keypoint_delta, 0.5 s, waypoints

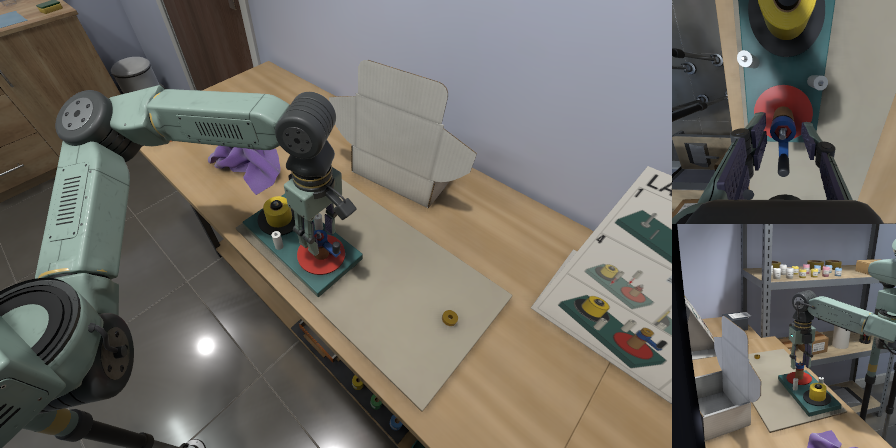R -51 526 405, 0 100 0, 70 0 72, 45. Base. Camera 629, -3 77 63, 100 4 0

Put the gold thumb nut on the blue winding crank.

R507456496501499499500499500 B500500500
